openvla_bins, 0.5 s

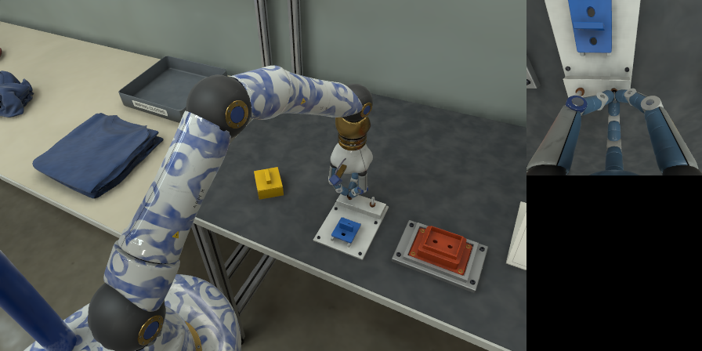R 208 34 1028, 11 71 69, -50 -56 66, 3, tips 0 -9 146, 9 5 146, -8 4 146. Base. Camera 810, -10 -71 -69

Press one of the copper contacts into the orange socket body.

128 106 101 128 128 128 0 128 128 128 128 128 128 128 128 128 128 128 128
